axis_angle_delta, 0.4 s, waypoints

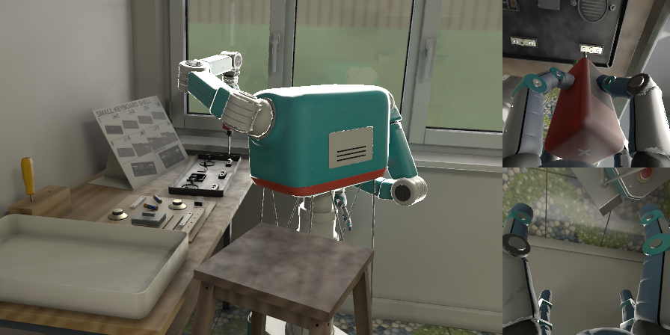R 152 -253 553, -2 2 -100, 99 13 -2, 126, tips 0 -73 123, 72 0 123, 0 72 123, -72 0 123. L 512 2 940, 1 -1 -100, 99 13 1, 35, tips 0 23 122, 25 0 122, 0 -25 122, -23 0 122. Base. Camera -1031 1072 1291, 76 -58 -29, -60 -80 3

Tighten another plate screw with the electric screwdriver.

right position: 0.0 0.0 0.0; rotation: 0.03 1.00 0.05 0.1
left position: -0.2 0.0 -1.2; rotation: 0.14 -0.19 0.97 0.1; gripper: 2.0; thumb: 0.0 -3.5 -2.6; index: -4.6 0.0 -3.9; middle: -0.3 4.7 -4.0; ring: 4.4 0.0 -3.9
base: 0.0 0.0 0.0
